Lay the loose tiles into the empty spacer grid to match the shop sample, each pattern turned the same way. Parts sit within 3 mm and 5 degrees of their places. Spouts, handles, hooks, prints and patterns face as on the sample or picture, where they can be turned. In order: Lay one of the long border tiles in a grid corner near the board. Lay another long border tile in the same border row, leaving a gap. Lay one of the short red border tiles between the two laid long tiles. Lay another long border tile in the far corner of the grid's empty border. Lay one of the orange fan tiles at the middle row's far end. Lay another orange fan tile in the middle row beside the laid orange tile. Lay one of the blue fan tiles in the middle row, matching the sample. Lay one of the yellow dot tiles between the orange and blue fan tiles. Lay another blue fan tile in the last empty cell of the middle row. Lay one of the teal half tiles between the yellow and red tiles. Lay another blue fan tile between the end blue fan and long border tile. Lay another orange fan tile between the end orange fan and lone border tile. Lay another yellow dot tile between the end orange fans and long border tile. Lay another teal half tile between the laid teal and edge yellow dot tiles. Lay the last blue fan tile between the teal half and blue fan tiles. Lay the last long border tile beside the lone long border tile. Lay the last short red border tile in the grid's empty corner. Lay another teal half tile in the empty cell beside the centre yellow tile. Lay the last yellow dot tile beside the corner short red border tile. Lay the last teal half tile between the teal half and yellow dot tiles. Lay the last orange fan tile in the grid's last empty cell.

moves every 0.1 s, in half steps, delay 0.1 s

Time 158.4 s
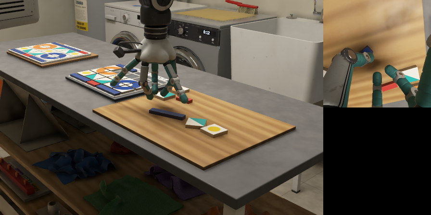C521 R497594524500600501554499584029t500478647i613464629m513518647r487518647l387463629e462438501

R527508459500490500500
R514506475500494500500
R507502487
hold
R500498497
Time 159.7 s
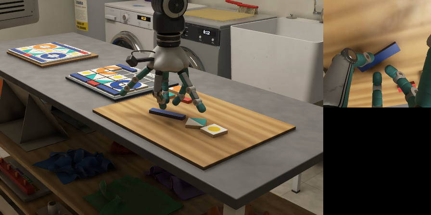C521 R504596514500600501548499588029t500478647i613464629m513518647r487518647l387463629e466440495

hold
R500512500500502500500
R500526503500504500500
R499530501
R499524499t500502500m499498500r501498500
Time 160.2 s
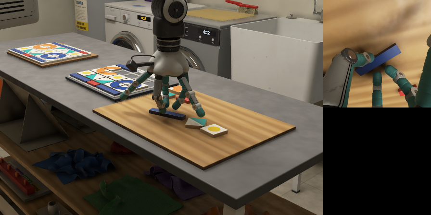C521 R504600515500600501550500587029t500478647i613464629m513518647r487518647l387463629e468443496

R499512499t500505500m497495500r503496500
R499504499r503496500
Rt500505500m496496500r503496500
Rt500500499m499499500r503495500
R499502499t500503498i498500502m498497498r502497498l501500501
Rt500504498i496501504l503501503
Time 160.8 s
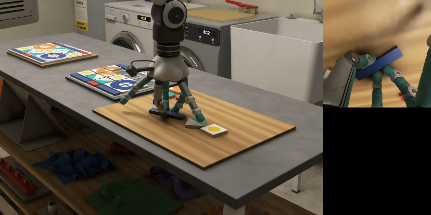C521 R504602515500600501550499587021t500481647i613464629m511515648r489515648l387463629e469445497

Rt500506498i495501505m498497498l504502504
Ri494502505l504502504
Rr501497499l504501503
R499498499
R499486499i496501503r501496499
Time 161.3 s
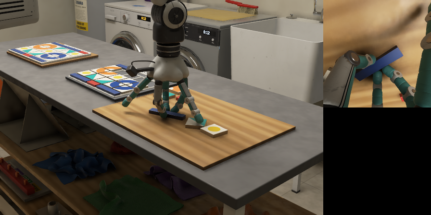C521 R504603515500600500550500587020t500482647i606465635m510515647r490515647l392465633e469446497

R499476501i496501503l503501502
R496470510500502500500m499497499l505502503
R493470521500504500500
R491472534500506500500
R488476548500508500500
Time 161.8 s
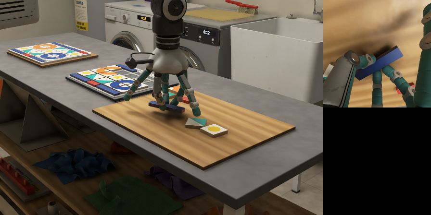C521 R503597517500600500551500586020t500482647i602467638m510515647r490515647l398467637e466442497

R487482564500508500500
R482486576500508500500
R479490587500510500500
R478492595500510500500
R478496597501510501500m500496499r501496498
